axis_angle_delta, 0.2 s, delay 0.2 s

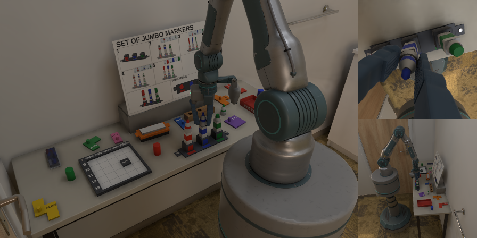R 392 -122 109, -2 1 -100, -69 -72 1, 27. Base. Camera -233 610 784, 60 -56 -57, -70 -72 -2

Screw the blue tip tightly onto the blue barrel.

position: -0.3 0.6 0.1; rotation: 0.00 0.00 -1.00 29.1; gripper: 2.1
base: 0.0 0.0 0.0
